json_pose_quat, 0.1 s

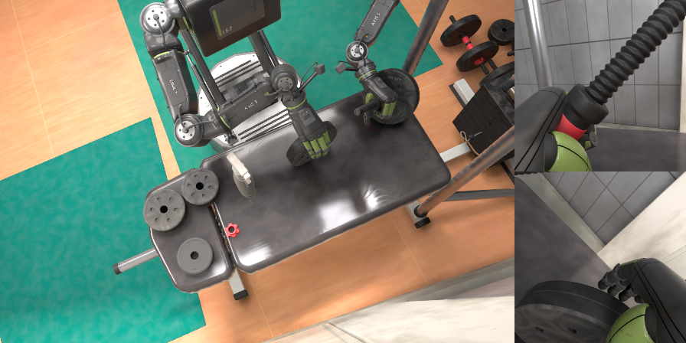R 503 23 136, 9 0 -100, 99 12 9, 83, tips 15 -2 124, 21 96 125, 4 96 125, -13 97 121, -28 97 106. L 548 218 100, 64 -39 -66, -76 -41 -50, 17, tips 9 -6 126, 20 -38 67, 6 -37 70, -8 -28 68, -19 -29 69. Base. Camera 892 -251 1268, -32 6 -95, 47 88 -10
{"right": {"position": [0.503, 0.023, 0.136], "rotation": [0.032, 0.663, 0.748, 0.029], "gripper": 0.083, "thumb": [0.015, -0.002, 0.124], "index": [0.021, 0.096, 0.125], "middle": [0.004, 0.096, 0.125], "ring": [-0.013, 0.097, 0.121], "little": [-0.028, 0.097, 0.106]}, "left": {"position": [0.548, 0.218, 0.100], "rotation": [0.040, -0.732, 0.543, -0.410], "gripper": 0.017, "thumb": [0.009, -0.006, 0.126], "index": [0.020, -0.038, 0.067], "middle": [0.006, -0.037, 0.070], "ring": [-0.008, -0.028, 0.068], "little": [-0.019, -0.029, 0.069]}, "base": [0.000, 0.000, 0.000]}

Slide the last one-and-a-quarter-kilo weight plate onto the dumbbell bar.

{"right": {"position": [0.503, 0.023, 0.132], "rotation": [0.005, 0.663, 0.749, -0.001], "thumb": [0.015, -0.003, 0.124]}, "left": {"position": [0.547, 0.220, 0.099], "rotation": [0.045, -0.733, 0.548, -0.400], "gripper": 0.018, "index": [0.019, -0.040, 0.060], "middle": [0.006, -0.038, 0.068], "ring": [-0.009, -0.028, 0.066], "little": [-0.017, -0.030, 0.065]}}
